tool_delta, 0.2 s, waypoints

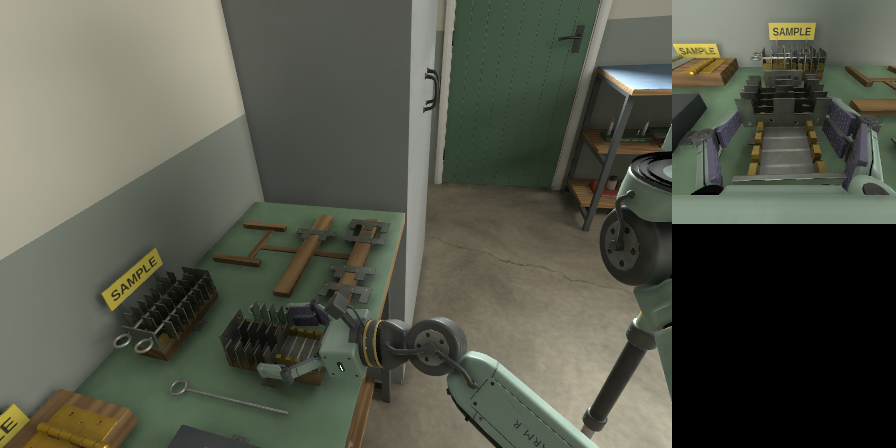R -127 457 385, -92 26 30, 32 0 95, 99. Base. Camera 1356, -5 54 84, 100 9 0

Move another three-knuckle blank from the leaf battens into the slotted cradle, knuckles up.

R498500502500500500488 B500500500
